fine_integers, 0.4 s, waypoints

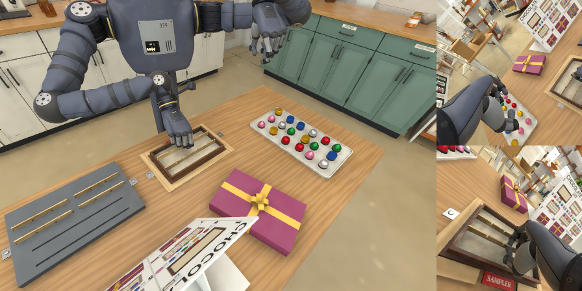R 481 4 2, 15 -2 -99, 95 27 14, 0, tips 18 38 106, 20 52 108, 7 44 67, -10 41 59, -22 40 53. L 452 246 264, 0 0 -100, -100 0 0, 22, tips 16 -21 106, 17 -73 108, 6 -44 74, -10 -40 66, -22 -39 60. Base. Camera 966 -67 515, -64 26 -72, 33 94 4
48096,389,200,18249,23957,1135,0,1793,3810,10606,1954,5243,10766,658,4383,6670,-976,4146,5913,-2173,4029,5340,45209,24594,26377,22213,-22196,-9,2235,1640,-2079,10589,1654,-7263,10757,620,-4365,7424,-981,-4016,6627,-2151,-3889,5979,0,0,0

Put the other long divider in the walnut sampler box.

48202,346,-18,18255,24005,1179,0,1848,4038,10502,1994,4967,10608,653,4381,6713,-990,4094,5977,-2136,4030,5368,45202,24571,26388,22216,-22200,-8,2254,1634,-2059,10591,1564,-7265,10756,693,-4374,7451,-990,-4006,6676,-2132,-3896,5977,-23,0,-2
